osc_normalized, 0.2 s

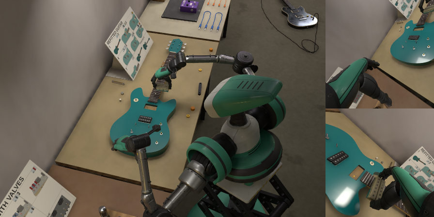R 630 -52 135, 0 -2 -100, 84 55 -1, 65, tips 15 2 124, 24 82 126, 6 82 125, -10 43 56, -22 41 51. L 337 415 259, 0 0 -100, -100 0 0, 96, tips 15 12 123, 21 -106 124, 4 -106 125, -13 -107 122, -28 -104 102. Base. Camera -354 846 1400, 50 -46 -74, -70 -72 -3

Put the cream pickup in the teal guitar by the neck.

[0.000, 0.289, -0.026, 0.009, -0.002, -0.045, -0.05, 0.000, 0.000, 0.000, 0.000, 0.000, 0.000, 0.000, 0.000, 0.000, 0.000, 0.000, 0.000, 0.000, 0.000, 0.000, 0.000, 0.000, 0.000, 0.000, 0.000, 0.000, -1.00, 0.000, 0.000, 0.000, 0.000, 0.000, 0.000, 0.000, 0.000, 0.000, 0.000, 0.000, 0.000, 0.000, 0.000, 0.000, 0.000, 0.000, 0.000]
